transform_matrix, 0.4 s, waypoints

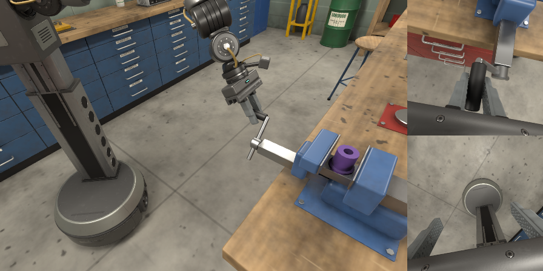R 386 10 1297, 0 0 -100, 0 -100 0, 110. L 391 842 997, 36 40 -84, 71 -71 -3, 22. Camera 896 681 1390, -75 1 -66, 7 100 -6
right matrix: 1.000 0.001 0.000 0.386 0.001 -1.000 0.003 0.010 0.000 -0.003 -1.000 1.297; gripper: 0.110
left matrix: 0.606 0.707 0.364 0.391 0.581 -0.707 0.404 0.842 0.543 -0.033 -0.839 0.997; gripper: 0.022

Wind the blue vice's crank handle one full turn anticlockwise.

right matrix: 1.000 0.000 0.000 0.386 0.000 -1.000 0.000 0.014 0.000 0.000 -1.000 1.297
left matrix: 0.610 0.714 0.343 0.373 0.588 -0.699 0.407 0.855 0.530 -0.046 -0.847 0.913; gripper: 0.000
